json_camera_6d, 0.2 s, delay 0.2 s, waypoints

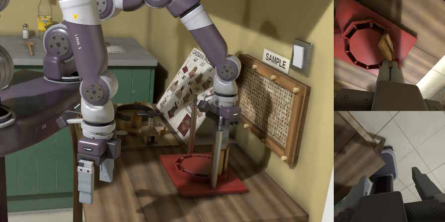R -152 163 971, -7 94 33, -26 30 -92, 94. L 149 95 1276, -7 94 33, 55 31 -78, 7. Base. Camera 624, 7 -94 -33
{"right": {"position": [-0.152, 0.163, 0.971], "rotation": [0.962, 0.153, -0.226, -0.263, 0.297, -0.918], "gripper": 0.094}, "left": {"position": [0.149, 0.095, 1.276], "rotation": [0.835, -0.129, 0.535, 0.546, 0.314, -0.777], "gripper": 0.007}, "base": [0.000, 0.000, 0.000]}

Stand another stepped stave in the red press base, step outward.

{"right": {"position": [-0.151, 0.163, 0.971], "rotation": [0.962, 0.152, -0.226, -0.263, 0.297, -0.918], "gripper": 0.094}, "left": {"position": [0.149, 0.099, 1.276], "rotation": [0.833, -0.129, 0.537, 0.549, 0.311, -0.776], "gripper": 0.000}, "base": [0.001, 0.000, -0.001]}
